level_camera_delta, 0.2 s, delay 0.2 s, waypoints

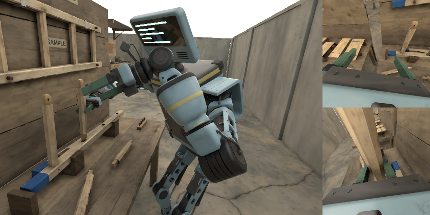R -421 317 967, -16 32 -94, -99 0 17, 38. L -180 114 512, -88 46 -10, 7 33 94, 110. Base. Camera 620, 2 27 96, 100 -6 0

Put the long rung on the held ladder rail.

R498508502500499500462 L500499500500500500500 B500500500
